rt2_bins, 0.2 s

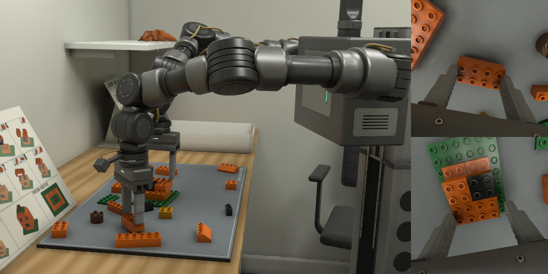R 569 -36 853, 0 0 -100, 92 -40 0, 67. L 647 204 826, 0 0 -100, 38 -92 0, 57. Base. Camera 668 1331 1242, -16 -97 -20, -99 16 2

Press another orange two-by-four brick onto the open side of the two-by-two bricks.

0 131 108 142 128 128 125 113 122 107 137 128 128 152 147 128 128 128
